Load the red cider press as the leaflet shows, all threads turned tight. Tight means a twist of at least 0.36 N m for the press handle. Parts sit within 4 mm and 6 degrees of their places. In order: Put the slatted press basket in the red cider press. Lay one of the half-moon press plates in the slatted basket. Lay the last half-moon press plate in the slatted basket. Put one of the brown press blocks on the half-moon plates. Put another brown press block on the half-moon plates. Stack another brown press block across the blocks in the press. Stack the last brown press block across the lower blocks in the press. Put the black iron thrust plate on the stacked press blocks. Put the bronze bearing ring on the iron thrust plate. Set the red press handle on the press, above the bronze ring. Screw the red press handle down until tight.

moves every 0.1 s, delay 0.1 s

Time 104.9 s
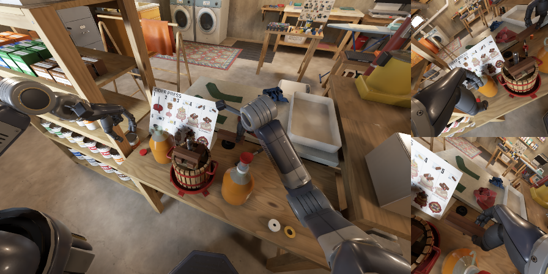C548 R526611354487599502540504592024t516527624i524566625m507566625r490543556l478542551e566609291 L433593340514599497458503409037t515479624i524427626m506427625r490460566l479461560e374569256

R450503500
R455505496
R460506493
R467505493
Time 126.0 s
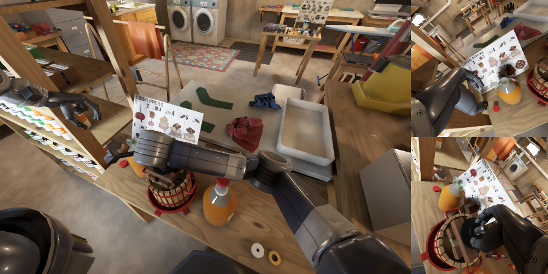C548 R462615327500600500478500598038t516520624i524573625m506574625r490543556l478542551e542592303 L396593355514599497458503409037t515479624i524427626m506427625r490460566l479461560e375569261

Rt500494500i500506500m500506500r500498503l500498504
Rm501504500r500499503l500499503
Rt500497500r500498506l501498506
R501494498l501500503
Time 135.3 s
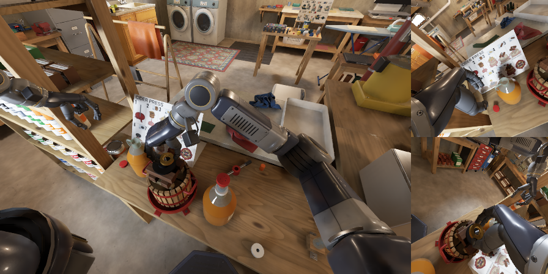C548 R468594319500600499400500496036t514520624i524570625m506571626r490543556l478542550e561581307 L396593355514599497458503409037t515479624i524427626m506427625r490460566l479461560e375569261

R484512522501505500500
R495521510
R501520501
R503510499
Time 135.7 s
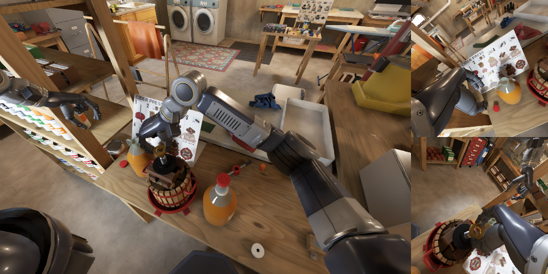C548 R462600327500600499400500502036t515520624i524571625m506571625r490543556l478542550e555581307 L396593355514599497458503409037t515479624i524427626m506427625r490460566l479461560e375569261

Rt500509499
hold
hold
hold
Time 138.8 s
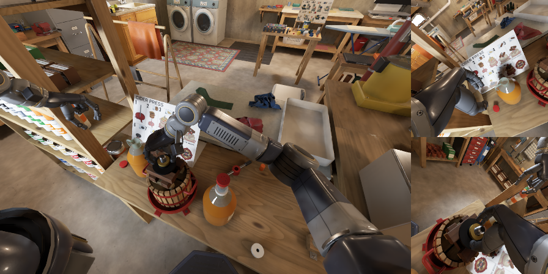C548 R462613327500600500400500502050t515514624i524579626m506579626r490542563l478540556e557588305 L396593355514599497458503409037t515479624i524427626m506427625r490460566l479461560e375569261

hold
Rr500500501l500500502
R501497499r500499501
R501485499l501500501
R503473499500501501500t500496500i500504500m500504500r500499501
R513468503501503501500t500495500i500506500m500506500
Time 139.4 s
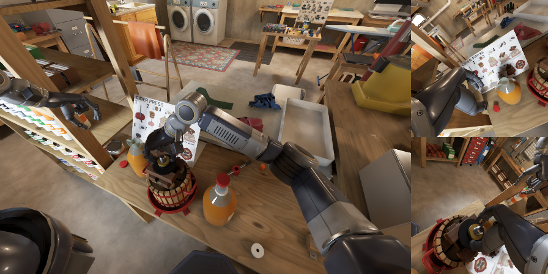C548 R462610327500600500400500502050t515514624i524579626m506579626r490541565l478540559e556586306 L396593355514599497458503409037t515479624i524427626m506427625r490460566l479461560e375569261

R525471507500506500500i500505500
R540481513500510500500
R552492517500513500500l500499501e538501494
R557498519500515500500e542504490
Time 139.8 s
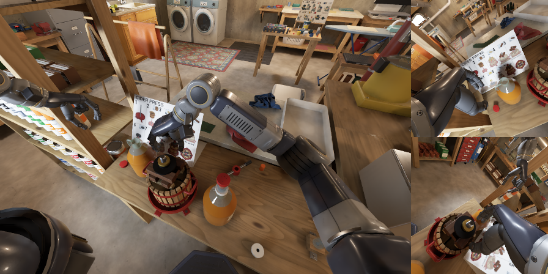C548 R472599331500600501401500512060t515510624i524585626m506585626r490540566l479540559e564583306 L396593355514599497458503409037t515479624i524427626m506427625r490460566l479461560e375569261

R556502518500515500500e538508486
R553511517500516500500e534513482
R549522516500516499500e531518479
R543534514500516499500e525524476
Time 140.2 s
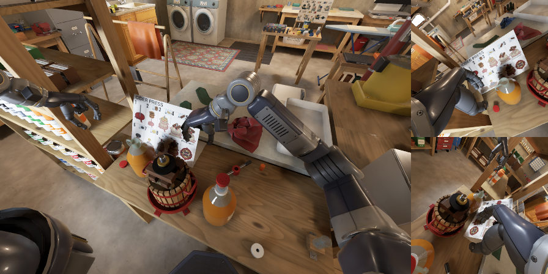C548 R496600339499600501406499535061t515509624i524585626m506585626r490540566l479539560e581587299 L396593355514599497458503409037t515479624i524427626m506427625r490460566l479461560e375569261

R537542513500516500500e520528473
R533547511500515500500e515529471
R531548509500514500500e511528471
R530549509500514500500e508527471
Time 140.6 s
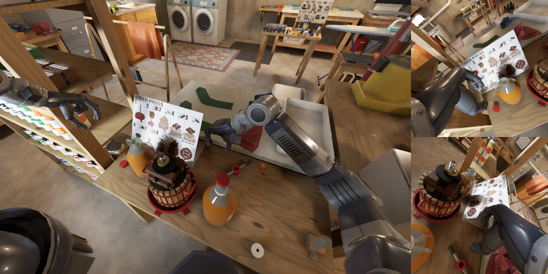C548 R515621346500600500419500558061t515509624i524585626m506585626r490540566l479539560e592602284 L396593355514599497458503409037t515479624i524427626m506427625r490460566l479461560e375569261

R530549510500514500500
R531549510501515499500
R530549509501515499500
R529547509500514500500
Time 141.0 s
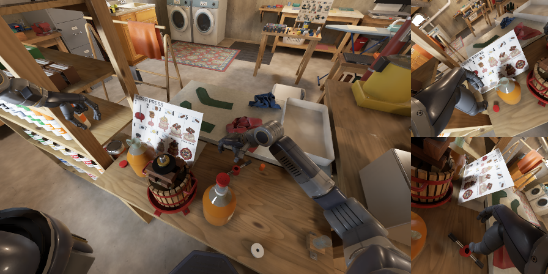C548 R528643351500600500434500575061t515509624i524585626m506585626r490540566l479539560e592613271 L396593355514599497458503409037t515479624i524427626m506427625r490460566l479461560e375569261

R527544508500513500500e496514481
R521534506501510500500
R515522504501506500500
R508511501500503500500
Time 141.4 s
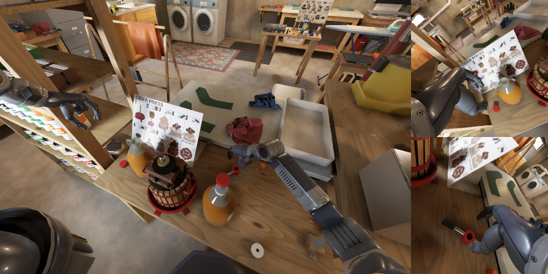C548 R537659354500600500446500584061t515509624i524585626m506585626r490540566l479539560e591617265 L396593355514599497458503409037t515479624i524427626m506427625r490460566l479461560e375569261

hold
hold
hold
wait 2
R500499500
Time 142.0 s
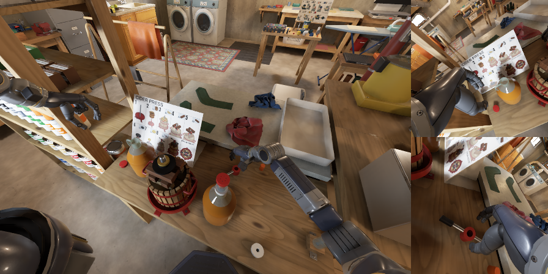C548 R539662354500600500449500586061t515509624i524585626m506585626r490540566l479539560e590618264 L396593355514599497458503409037t515479624i524427626m506427625r490460566l479461560e375569261

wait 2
R501499499
hold
R501501499t500502500i500497500m500497500
R501509499t501506500i500498500m500497499l500501499
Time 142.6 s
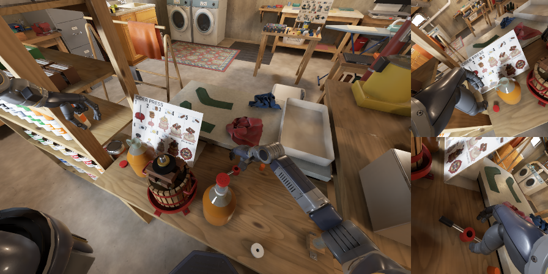C548 R539662355500600500449500586060t515509624i524584626m506585626r490540566l479539560e590618265 L396593355514599497458503409037t515479624i524427626m506427625r490460566l479461560e375569261

R501518498t500502500i500498500m500498500
R501522498t500506500i500497500m500496500r500500499
R502522499t500501500m500498500r500501500l501500500
R502519499t500504500
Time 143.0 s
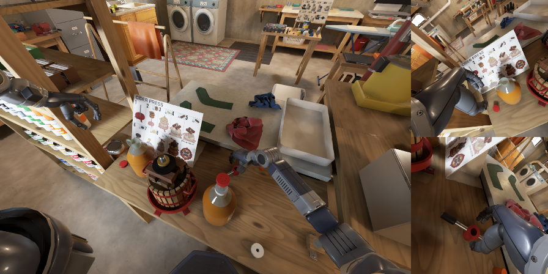C548 R539671355500600500449500586051t515515625i524581626m506580625r490540565l478540559e588620263 L396593355514599497458503409037t515479624i524427626m506427625r490460566l479461560e375569261

R501515498t500499500r500500501
R500508499
R501502499500501499500t500498500
hold
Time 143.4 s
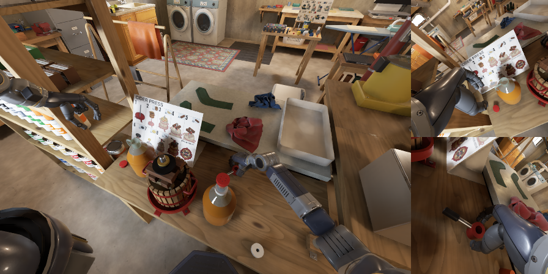C548 R539675355500600500449500586051t515514625i524580626m506580625r490540566l479539559e587621262 L396593355514599497458503409037t515479624i524427626m506427625r490460566l479461560e375569261

R500499499t500504500i500495500m500496500
R500500499t500512500i500488500m500488500
Rt500512500i500488500m500488500
Rt500504499i500497499m500498499r500500499
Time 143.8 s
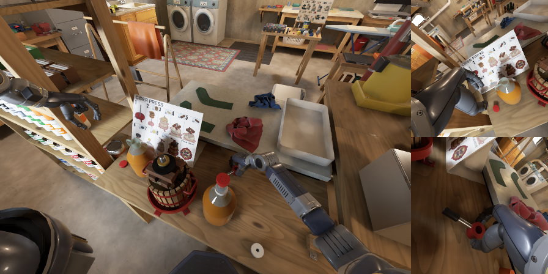C548 R539675355501600500449500586037t515521625i524572626m506572626r490540566l479539559e587621263 L396593355514599497458503409037t515479624i524427626m506427625r490460566l479461560e375569261

Rt501513497i499495498m500496498r500500497l500500498
R501500499t502525493i498490497m500491496
Rt503530491i498486497m499487496r500500497l500500497
Rt503528491r500500497
Rt503530490i498483496m500485495r500500497l501501498
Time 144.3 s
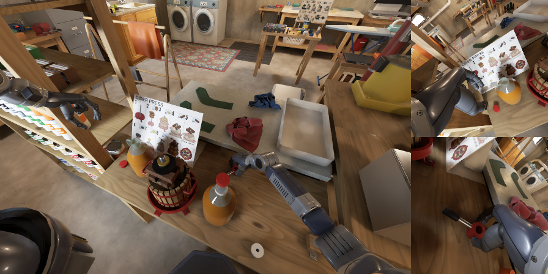C548 R539675355501600500449500586034t515523624i524572625m506572625r490540563l479539557e587621263 L396593355514599497458503409037t515479624i524427626m506427625r490460566l479461560e375569261

Rr500500497l501501498
Rr500500497l501501498
hold
Rr500501497l500500498
R501497499
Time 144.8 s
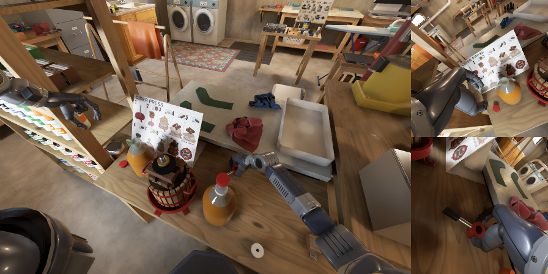C548 R539675355501600500449500586034t515523624i524572625m507572625r490540559l479541553e587621263 L396593355514599497458503409037t515479624i524427626m506427625r490460566l479461560e375569261

R501485499e506495503
R499470499501499500500t503529491m499486496r500501499l500501499e509492505
R493458496501495500500e510489509
R485450493500491501500
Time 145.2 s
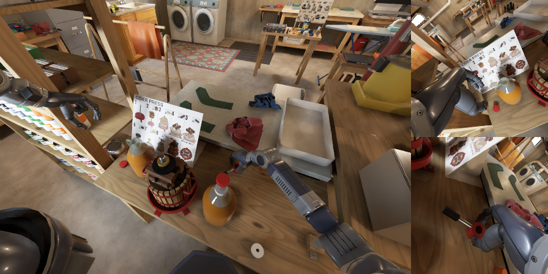C548 R538667354501600501448500585034t515523624i524572625m506572625r490541557l479541552e589620263 L396593355514599497458503409037t515479624i524427626m506427625r490460566l479461560e375569261

R478445491500487501500t502528491i499484496r499501499l500501499
R474444489500484500500t502527492i499485497m500487496
R472445488500483500500t502526492m500488496r499501499
R472445489499483500500i498486497e503472532
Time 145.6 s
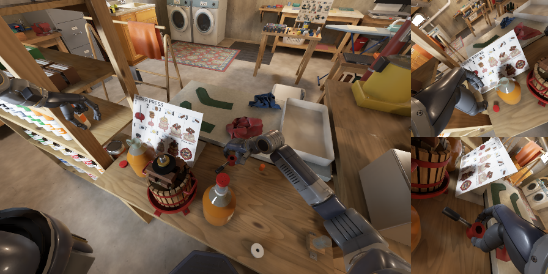C548 R527641350500600501429499571034t515523624i524572626m506572625r490542556l478542551e593611274 L396593355514599497458503409037t515479624i524427626m506427625r490460566l479461560e375569261

R473444489499483500500t502525493e501469534
R473444489500483500500t502523493i498487496m500489496r500501500e496469533
R472445489500483501500e492469531
R472445488500483501500t502523494i498487497e488467531
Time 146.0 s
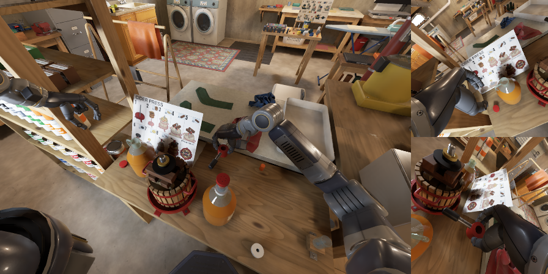C548 R514617346500600501413500550034t515523624i524572625m506572625r490543556l478542551e591597288 L396593355514599497458503409037t515479624i524427626m506427625r490460566l479461560e375569261

R471446488500483500500t502525493m500488496e483467530
R467449487500483500500t502528491i498485496m499487495e477467529
R459459484500482500500e470471527
R452470481500481500500e465477523
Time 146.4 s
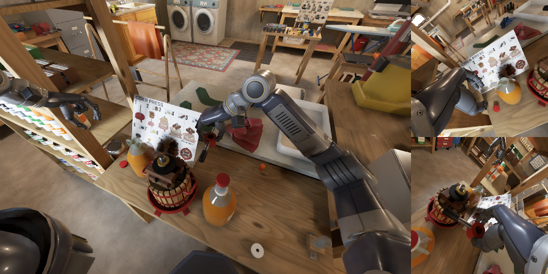C548 R501598341500600501404500528034t515522624i524572625m506571625r490543556l478542551e585586298 L396593355514599497458503409037t515479624i524427626m506427625r490460566l479461560e375569261

R447484479500482501500t503528491e460484519
R444495478500483501500e457491514
R444501478500484500500e454492511
R448502479500485500500e456493507
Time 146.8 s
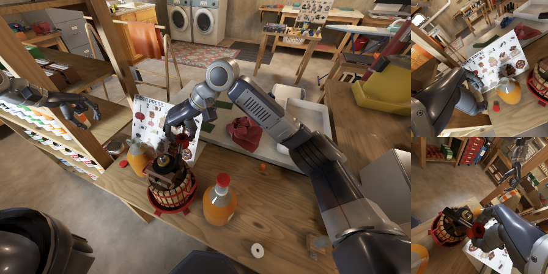C548 R477593332500600500400500501034t515523624i524571625m505571625r490543556l478542551e568578306 L396593354514599497458503409037t515479624i524427626m506427625r490460566l479461560e375569261

R463507484500489501500e468498503
R479510490500493501500
R493507495
hold
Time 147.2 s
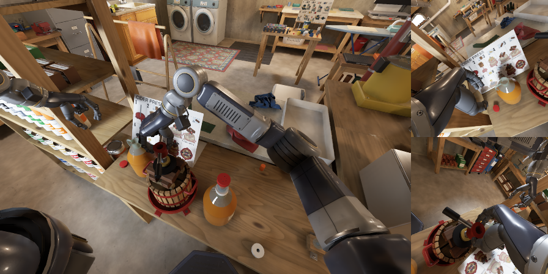C548 R463597327500600500401500486034t515523624i524572625m505571625r490543556l478542551e554577308 L396593355514599497458503409037t515479624i524427626m506427625r490460566l479461560e375569261

hold
R501498499
R500499499
R500503499
